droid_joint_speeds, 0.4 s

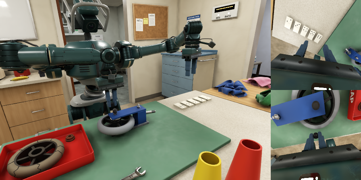R joints 101 19 -95 107 -81 86 -93, 381 -15 100, 0 0 -100, 0 -100 0, 16. L joints 106 65 -88 92 -83 106 -137, 458 386 194, 1 0 -100, 27 -96 0, 53. Torso joints 380. Base. Camera 970 -215 360, -83 46 -31, 49 87 -5

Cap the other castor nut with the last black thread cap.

[0.13, -0.53, 0.10, -0.94, 0.19, 0.20, -0.39, 1.00, 0.00, 0.00, 0.00, 0.00, 0.00, 0.00, 0.00, 0.52, -0.002, 0.000, 0.000, 0.000]
